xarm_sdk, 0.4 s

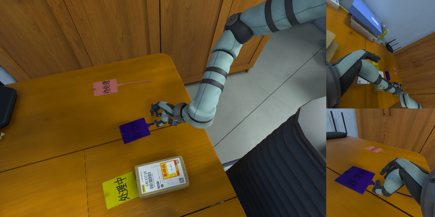R 474 -331 32, 63 3 -78, 9 -100 3, 10, tips 14 23 90, 15 56 91, 5 36 63. L 487 133 271, -15 -99 1, -90 14 41, 81, tips 13 10 103, 18 -89 104, 3 -89 105. Camera 529 -13 605, -15 -52 -84, -96 29 0
right.set_servo_cartesian([473.6, -330.8, 31.9, 177.6, -39.0, 6.7])
right.set_gripper_position(106)
right.move_thumb(14.3, 23.4, 90.1)
right.move_index(14.6, 55.7, 91.3)
right.move_middle(5.2, 36.3, 62.5)
left.set_servo_cartesian([486.8, 132.6, 271.0, 88.8, -66.1, -7.3])
left.set_gripper_position(850)
left.move_thumb(12.7, 10.2, 103.3)
left.move_index(17.8, -89.0, 104.3)
left.move_middle(3.4, -89.4, 105.3)

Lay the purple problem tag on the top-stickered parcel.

right.set_servo_cartesian([483.2, -330.2, 17.4, 177.6, -38.9, 6.7])
right.set_gripper_position(74)
right.move_thumb(14.3, 26.4, 89.1)
right.move_index(14.6, 52.7, 90.3)
right.move_middle(5.2, 36.3, 61.5)
left.set_servo_cartesian([486.5, 132.8, 271.2, 88.9, -66.1, -7.4])
